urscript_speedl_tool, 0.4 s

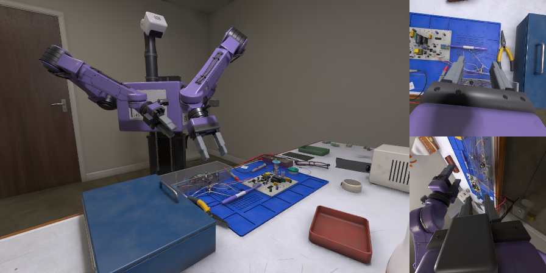R -132 115 725, 72 57 -39, -32 78 54, 30. L 28 164 568, 36 81 -46, -84 6 -54, 59. Camera 294, 0 19 98, 100 1 0

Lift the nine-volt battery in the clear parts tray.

speedl(in_tool([-0.050, 0.010, 0.078, 0.01, 0.10, -0.45]), a=5) # right
rq_move(174) # right
speedl(in_tool([-0.092, -0.008, -0.041, -0.07, -0.64, -0.09]), a=5) # left
rq_move(95) # left
